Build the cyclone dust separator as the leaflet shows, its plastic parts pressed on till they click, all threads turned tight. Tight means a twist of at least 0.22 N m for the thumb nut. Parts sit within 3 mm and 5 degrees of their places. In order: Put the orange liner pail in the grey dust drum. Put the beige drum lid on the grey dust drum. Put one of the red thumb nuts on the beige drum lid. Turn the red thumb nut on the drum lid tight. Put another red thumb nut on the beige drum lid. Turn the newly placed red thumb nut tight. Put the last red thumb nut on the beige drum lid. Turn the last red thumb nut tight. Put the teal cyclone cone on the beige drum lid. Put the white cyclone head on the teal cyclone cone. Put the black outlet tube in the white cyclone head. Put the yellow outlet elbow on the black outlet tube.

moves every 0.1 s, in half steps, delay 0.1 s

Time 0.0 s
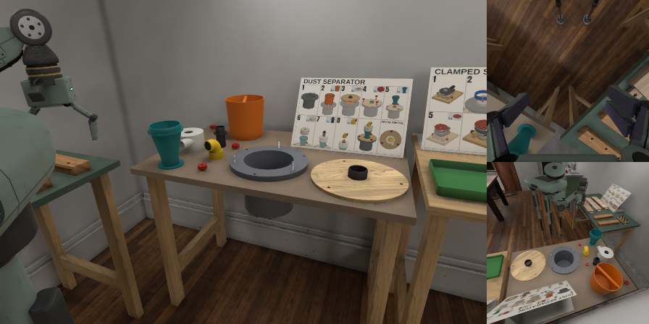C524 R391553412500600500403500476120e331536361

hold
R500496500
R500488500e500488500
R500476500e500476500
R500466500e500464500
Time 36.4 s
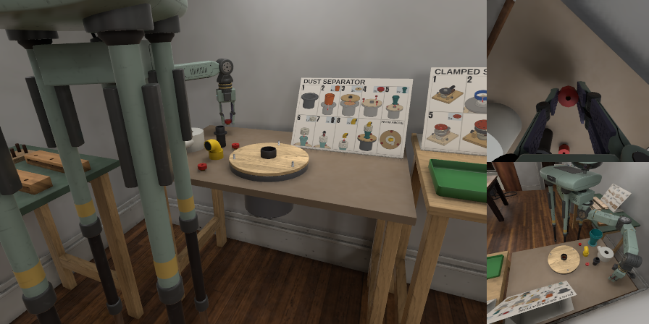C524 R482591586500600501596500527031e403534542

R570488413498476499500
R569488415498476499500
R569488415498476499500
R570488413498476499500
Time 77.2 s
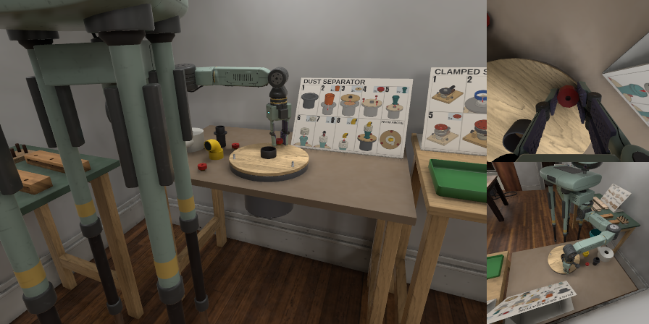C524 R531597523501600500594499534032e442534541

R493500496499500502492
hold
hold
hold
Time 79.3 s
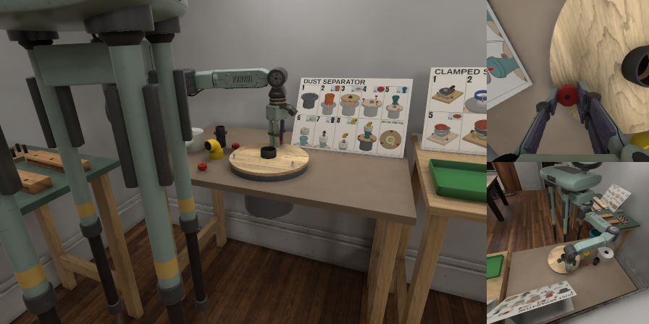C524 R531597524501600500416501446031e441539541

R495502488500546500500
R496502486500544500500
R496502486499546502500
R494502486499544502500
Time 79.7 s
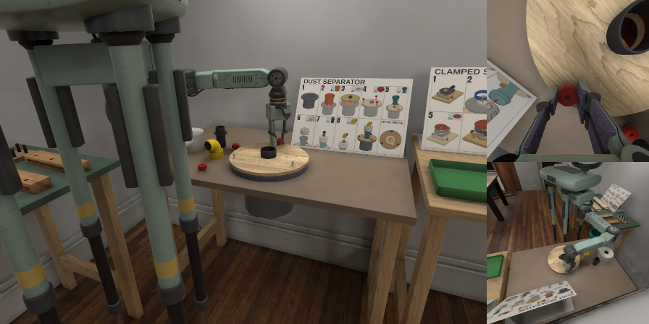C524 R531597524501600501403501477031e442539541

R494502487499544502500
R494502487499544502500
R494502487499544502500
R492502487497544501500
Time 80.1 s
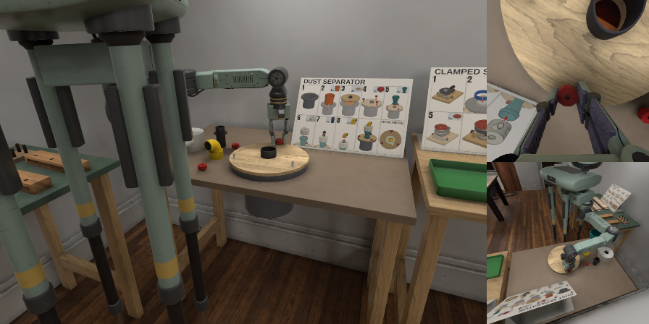C524 R531597524501600501400501510031e442539541

R492502487497544501500
R492502487499548502500
R492502487499576502500
R492502487499608502500e497512501
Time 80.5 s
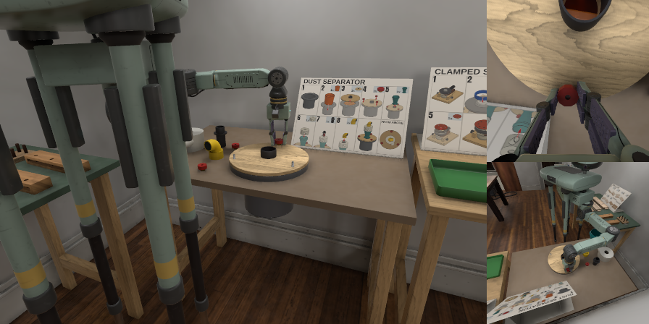C524 R531597524502600501408501540031e442539541

R489502488499618504500e497512501
R489504488499618504500e500506500
R488504490499602504500e500504500
R488504492499578504512e497506501
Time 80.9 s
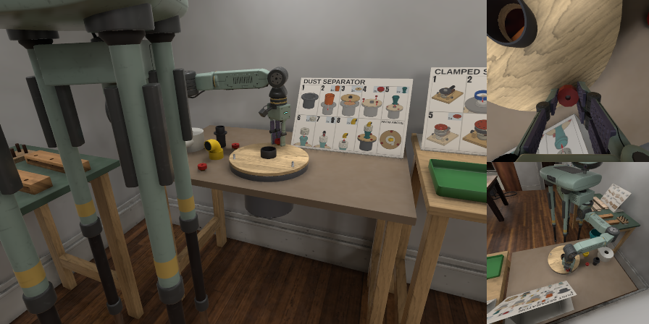C524 R532597524503600501476500597031e441540541

R490504493499548504500e497504501
R494502494499518504500e500504500
hold
R500502500499494502500
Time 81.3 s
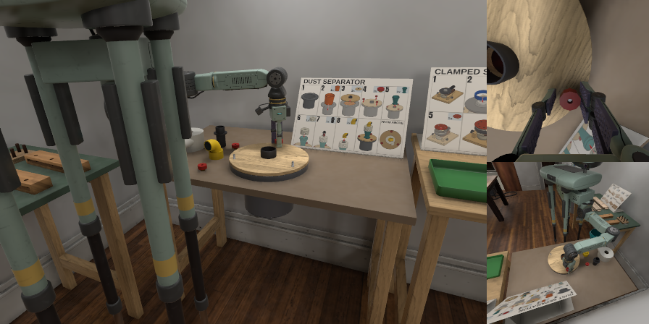C524 R530598523501600500496500600043e441541541

R500502500500460500500
R500502500500424500500
R499502502500398500500
R500502500498386499500
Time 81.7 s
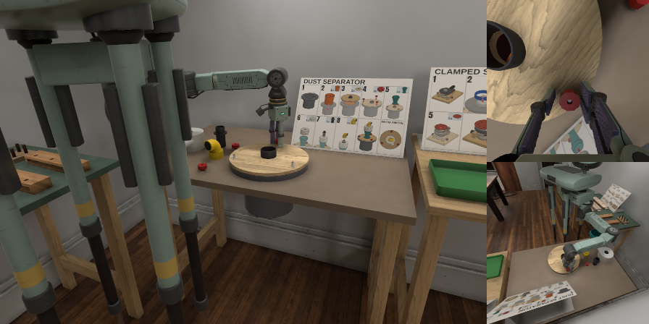C524 R530598523500600500458500591043e441540541

R502502501498382499500
R500502500500380500500
R500502500500380500500e500500500
R501502498498382499500
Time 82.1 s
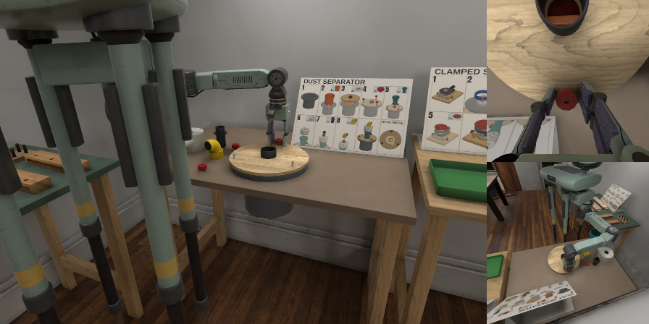C524 R530598523500600500403500525043e442539541

R501502498498380499500
R500502500500382500500
R500502500500380500500e500500500
R500502500500380500500
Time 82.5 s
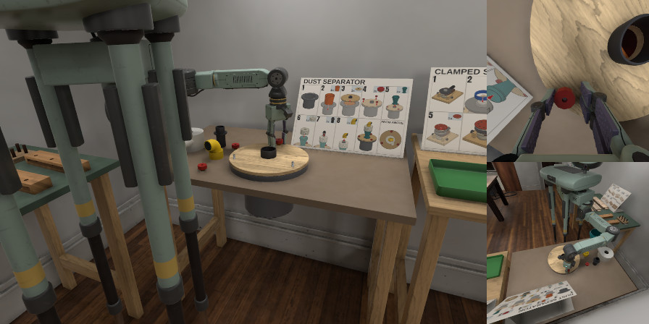C524 R530598523500600500420500441043e442539541

R500502500500380500500
R500502500500382500500
R500502500501382498500
R499502502500382500500e500500500
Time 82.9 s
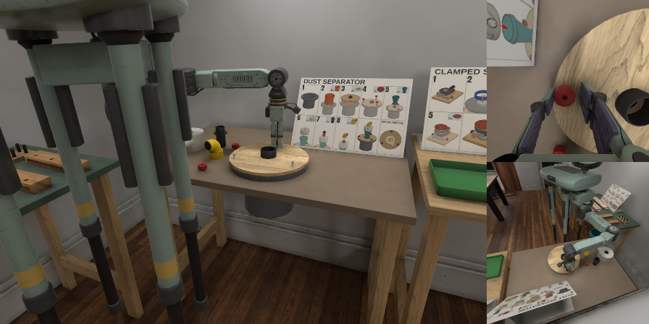C524 R530598523501600500508500400043e441537541

R500502500500380500500
R500502500500380500500
R500502500500380500500
R499502502500378500500
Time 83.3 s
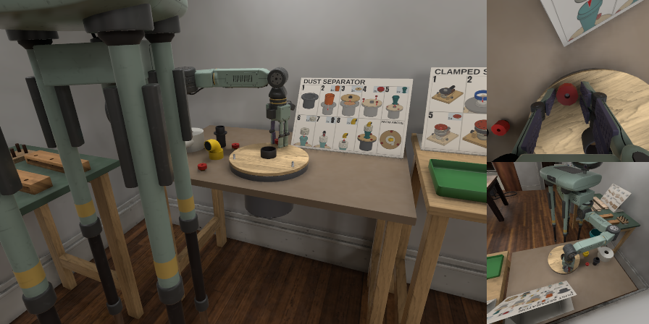C524 R530598523500600500583500444043e441536541

R502502501500380500500
R500502500500382500500e500498500
R500502500500382500500
R500502500500384500500
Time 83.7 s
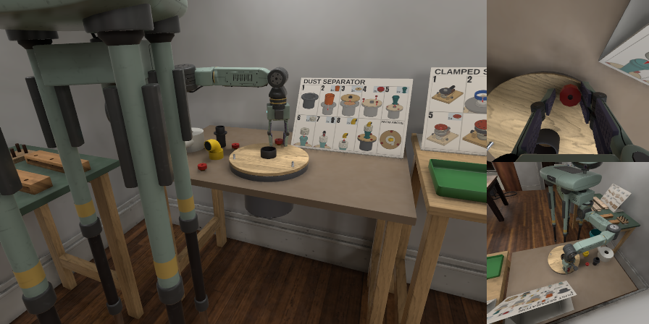C524 R530598523500600500598500519043e441535541

R500502500500390500500
R501502498501406498460
R500502500501442498460
R500502500498482499460
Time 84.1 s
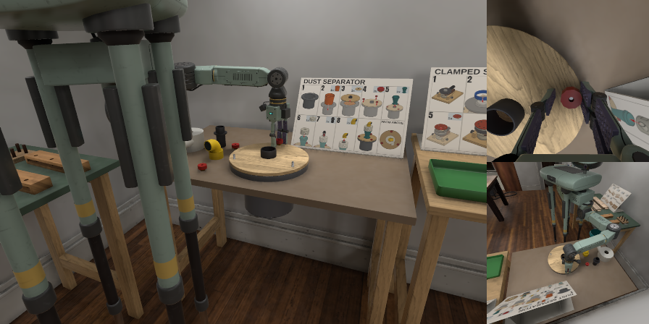C524 R530598523501600501559499581042e441532541

R498502499499496502460
R497502495499500502500
hold
hold
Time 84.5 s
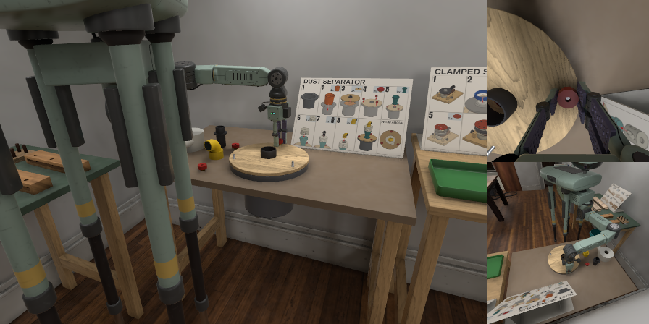C524 R531597524501600501555499583031e442532541

hold
hold
hold
R494502492497536501500
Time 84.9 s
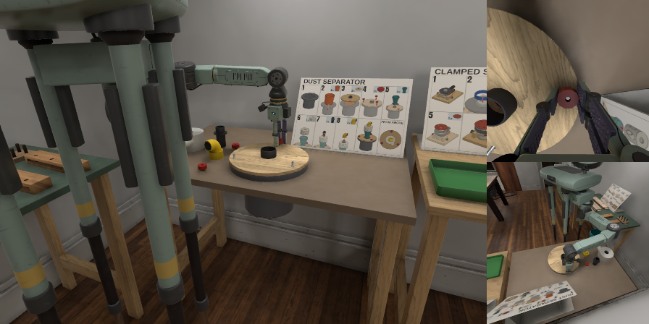C524 R531597524501600501555499583031e442532541

R494502492499570502500
R494502492499592502500e499514502
R494504492499608502500e499516502
R494504492499614502500e499516502
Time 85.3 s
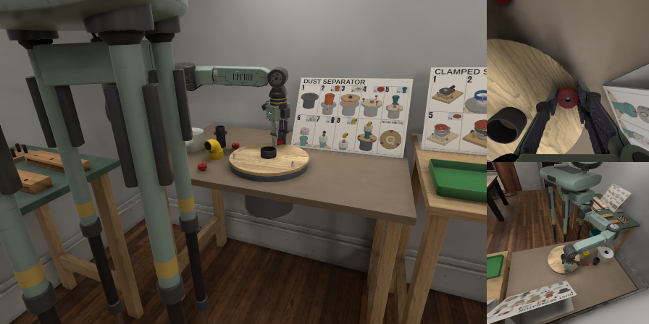C524 R531597524501600500590499544031e441534541

R492504491499614502500
R492504491501614503500
R492504491501614503500
R492504491499614502500
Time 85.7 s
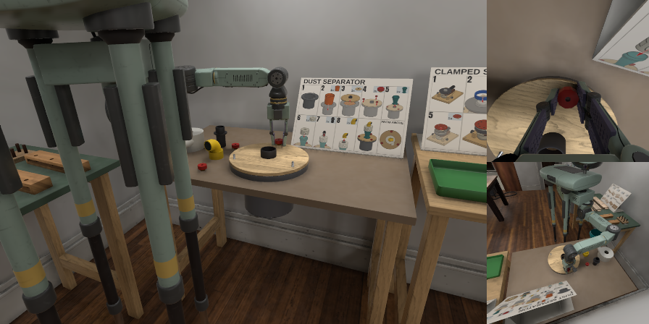C524 R531597524501600501593499464031e441536541

R492504491499616502500
R492504493501616503500
R492504493501616503500
R492504493501616503500
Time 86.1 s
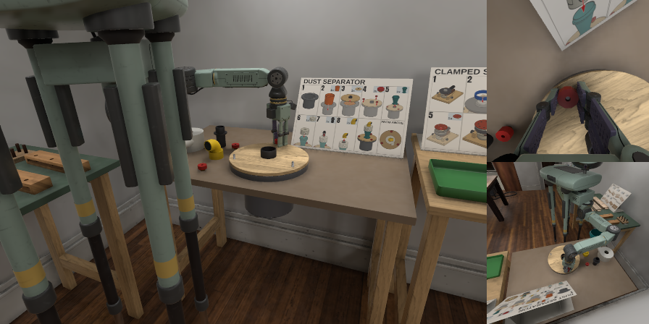C524 R531597524502600500524499403031e441537541

R492504493501614503500e497512501
R492504493501616503500e500510500
R492504493503614503500e504508499
R492504493504614501500
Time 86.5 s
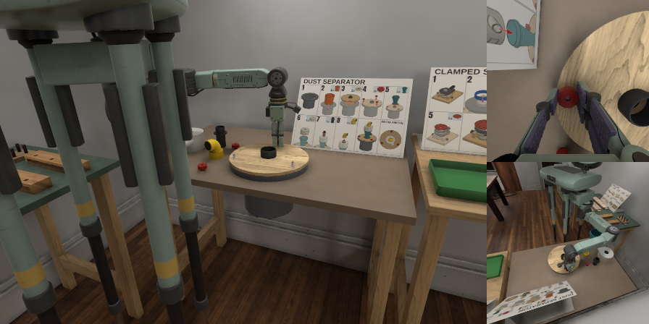C524 R531597523502600499454500411031e442539541

R492504493502616501500
R492504493502616501500
R492504493502614501500
R492504493502614501500
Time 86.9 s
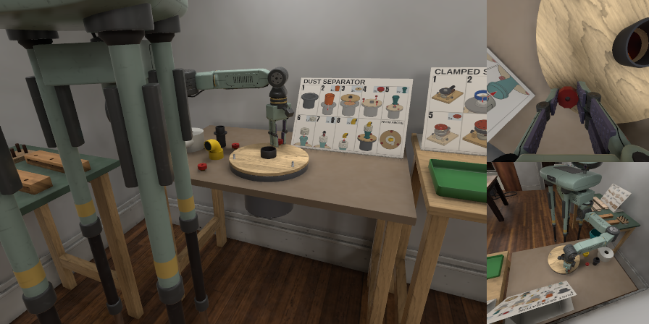C524 R531597523501600500403501476031e442539541

R494504494502610501500
R494504494499602502500
R494506494501590503500
R494506494502578501500
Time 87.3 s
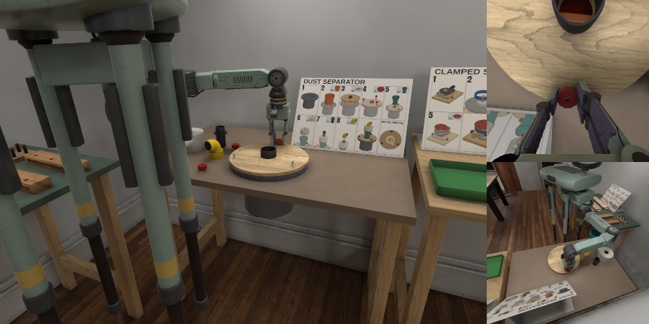C524 R531597523501600500413501549031e442540541

R494506494501566503500
R494506494501558503500
R494506494499552502500
R494506494499546502500
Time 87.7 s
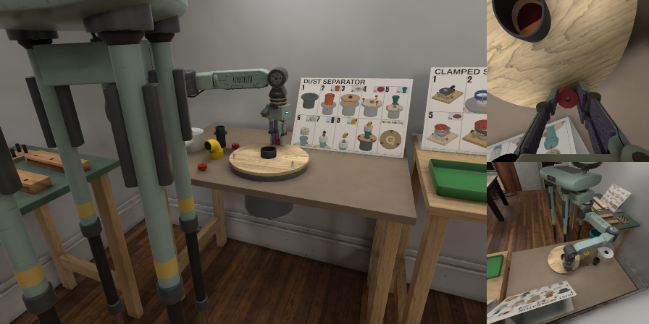C524 R531597523501600500443501582031e441540541

R494506494499538502500
R494506494499524502500
Re500508500
hold
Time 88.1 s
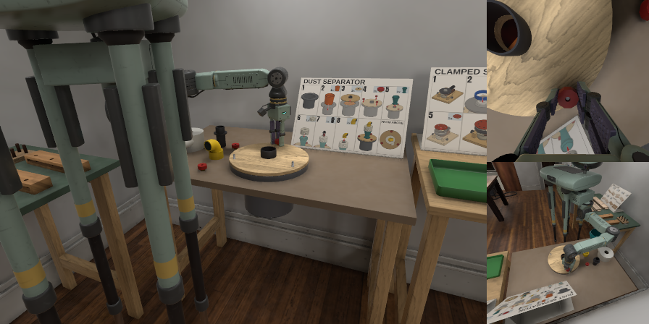C524 R531597523501600500461501592031e442540541

hold
R494506494499518502500
R494506494500532500500
R494506494502538501500
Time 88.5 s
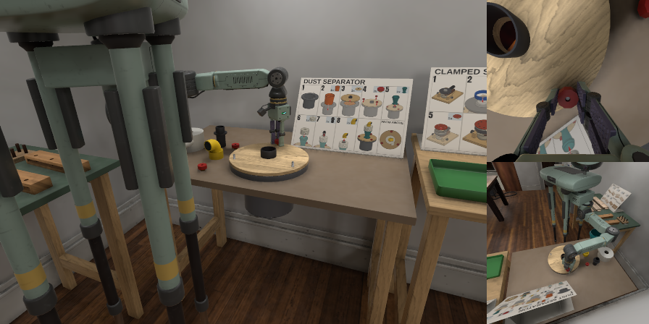C524 R531597523501600500468501595031e442540541

R494504494500536500500
R494504494499526502500
hold
hold
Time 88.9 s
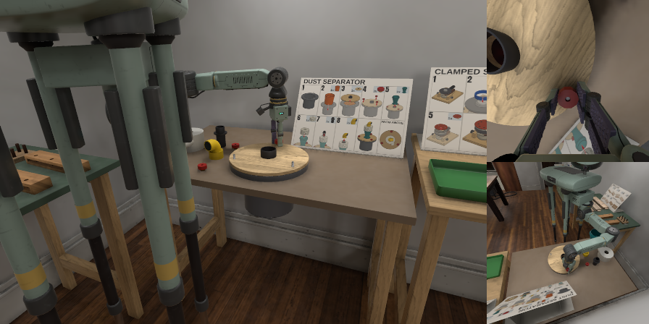C524 R531597523501600500487500599031e442540541

R494504494499514502500
R494504494499526502500
R494504494499530502500
R494504492499530502500
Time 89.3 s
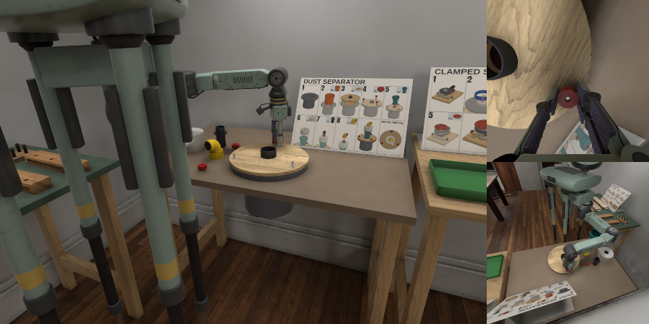C524 R531597524501600500498500600031e442540541

R494504492499520502500
hold
hold
R494504494500516500500
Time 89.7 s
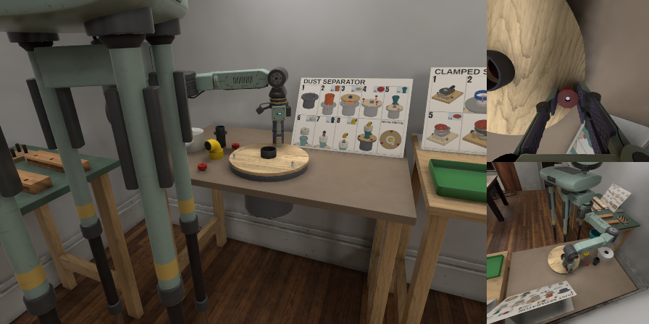C524 R531597524501600500508500600031e442541541

R494506494499520502500
hold
R494506494499506502500
hold
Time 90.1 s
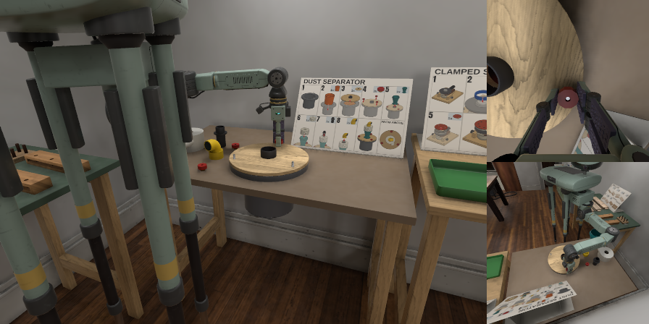C524 R531597524501600500515500599031e442541541

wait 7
R500500500500500500500
hold
hold
hold
R500500500500500500514
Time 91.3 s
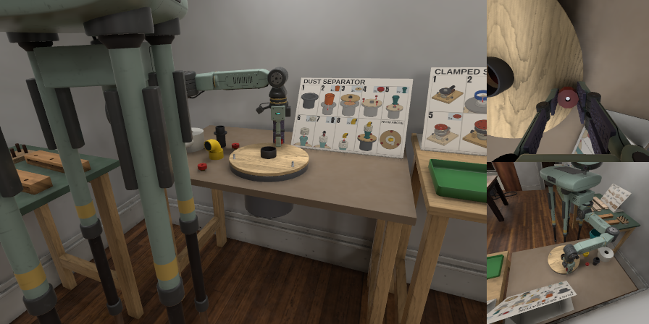C524 R531597524501600500516500599031e442541541

hold
hold
hold
hold
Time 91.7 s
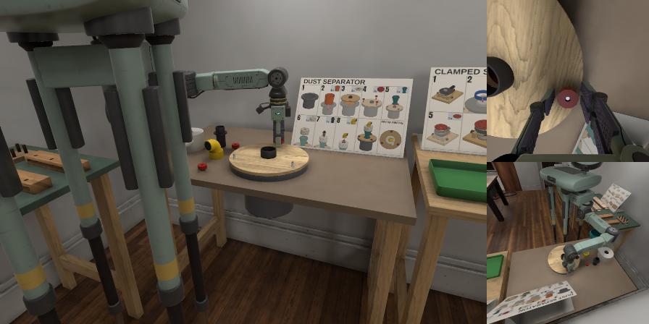C524 R531597524501600500516500599045e442541541

hold
R498498499500492500500
R499496497499464502500
R499496497499432502500
R500498500500406500500
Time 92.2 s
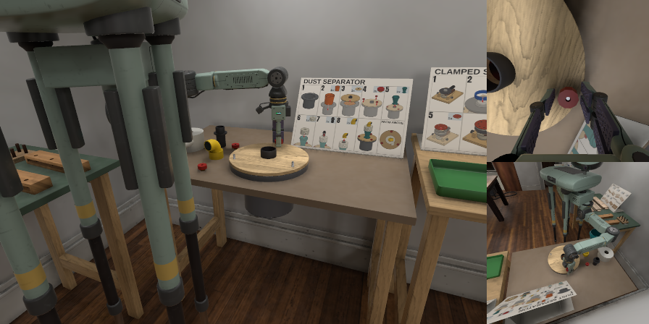C524 R531597523500600500497500600045e442540541

R500498500500388500500
R500500500500380500500
R500500500500380500500
R500500500500382500500e500500500
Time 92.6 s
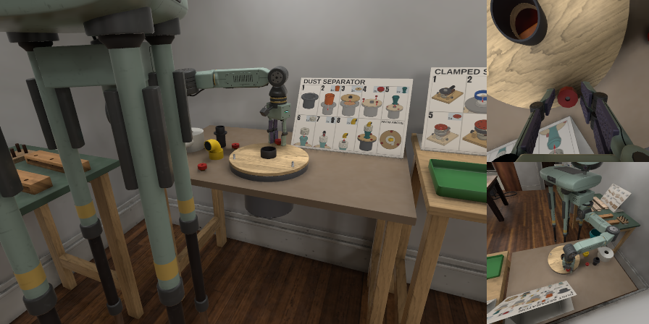C524 R531597523500600500424500565045e442538541

R500500500500380500500
R500500500498380499500
R500500500498384499500
R500500500500382500500
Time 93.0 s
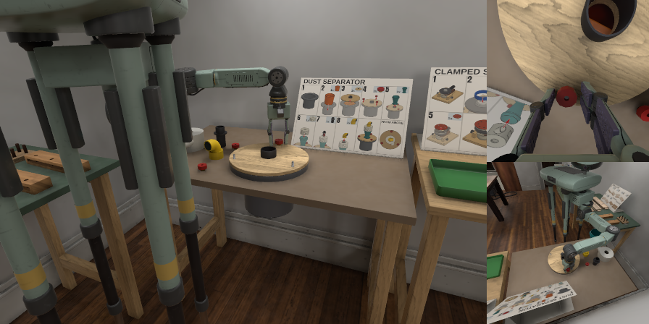C524 R531597523500600500402500481045e442537541

R500500500500382500500
R500500500500382500500
R500500500500380500500
R500500500500384500500
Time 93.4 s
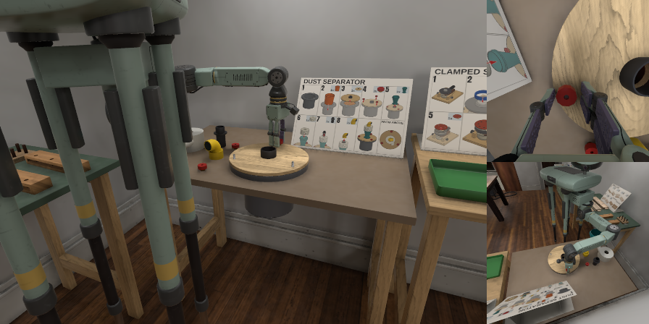C524 R531597523500600500454500411045e442534541

R500500500500382500500e498494499
R500500500500382500500
R500500500500380500500
R500500500500380500500
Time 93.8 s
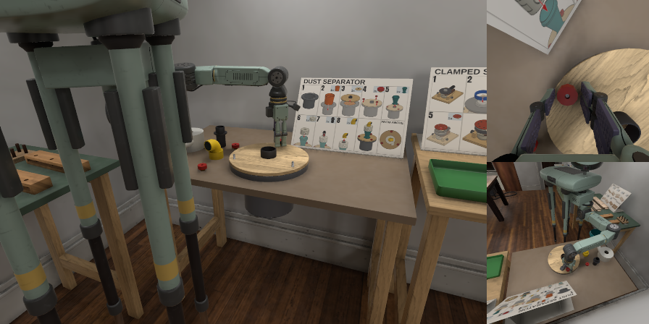C524 R531597523500600500541500409045e442532540

R500500500498382499500
R500500500498380499500
R500500500500388500500e498492499
R500498500500406500500
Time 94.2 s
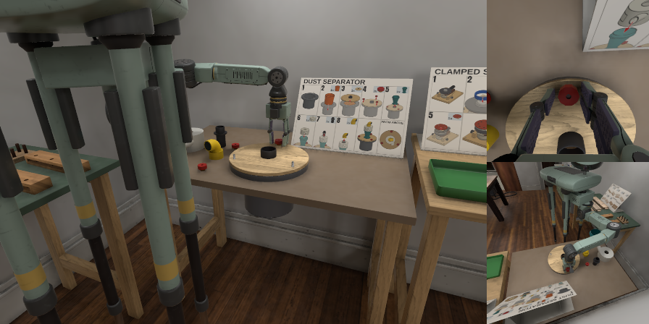C524 R531597523500600500597499474045e442530540

R500500500500434500460
R500500500500468500460
R501500498500490500460
R500500500500500500460
